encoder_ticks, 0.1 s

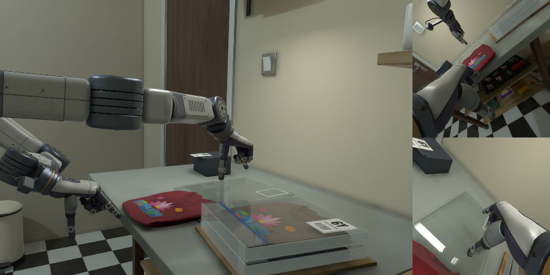R joints 86 20 -92 51 -106 43 -157, 800 -122 892, 13 4 -99, 95 27 13, 71, tips 15 -12 123, 16 104 125, 6 44 74, -10 40 66, -21 39 60. L joints 48 1 -93 113 -10 -107 86, 397 -127 800, 34 -4 -94, -94 9 -34, 70, tips 15 12 123, 15 -101 125, 6 -44 74, -10 -40 66, -22 -39 60. Torso joints 618. Base. Camera 244 -919 1118, 49 86 -13, 87 -49 3
3029,2273,1005,2626,837,2537,257,71,15,-12,123,16,104,125,6,44,74,-10,40,66,-21,39,60,2590,2055,995,3334,1939,825,3025,70,15,12,123,15,-101,125,6,-44,74,-10,-40,66,-22,-39,60,618,0,0,2048

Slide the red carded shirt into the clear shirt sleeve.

3024,2273,1003,2626,830,2527,262,71,16,-13,123,16,106,124,6,43,74,-10,40,66,-21,39,60,2588,2058,989,3334,1932,830,3027,70,15,13,123,15,-105,123,6,-44,73,-10,-40,66,-21,-39,60,618,0,0,2048
